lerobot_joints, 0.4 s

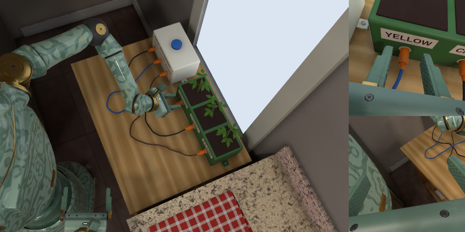R joints 23 37 -14 139 -102 86 -49, 295 -68 345, -11 95 -30, 98 6 -16, 110. L joints 75 51 -110 99 31 -79 -44, 562 356 88, 72 36 -60, 44 -90 -1, 40. Torso joints 361. Base. Camera 458 -247 1460, 7 36 -93, 100 4 9
{"right_j1.pos": 22.8, "right_j2.pos": 37.2, "right_j3.pos": -13.8, "right_j4.pos": 138.9, "right_j5.pos": -102.0, "right_j6.pos": 86.4, "right_j7.pos": -48.8, "right_grip.pos": 100, "left_j1.pos": 75.4, "left_j2.pos": 50.5, "left_j3.pos": -110.0, "left_j4.pos": 98.8, "left_j5.pos": 30.8, "left_j6.pos": -78.7, "left_j7.pos": -44.4, "left_grip.pos": 36, "t1.pos": 361.1, "forward.pos": 0.0, "left.pos": 0.0, "turn_left.pos": 0.0}

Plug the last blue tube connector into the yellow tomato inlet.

{"right_j1.pos": 23.0, "right_j2.pos": 37.1, "right_j3.pos": -13.8, "right_j4.pos": 139.0, "right_j5.pos": -102.1, "right_j6.pos": 86.4, "right_j7.pos": -48.5, "right_grip.pos": 100, "left_j1.pos": 79.2, "left_j2.pos": 56.4, "left_j3.pos": -108.6, "left_j4.pos": 116.8, "left_j5.pos": 39.0, "left_j6.pos": -94.4, "left_j7.pos": -40.6, "left_grip.pos": 36, "t1.pos": 360.0, "forward.pos": 0.1, "left.pos": 0.0, "turn_left.pos": 0.0}
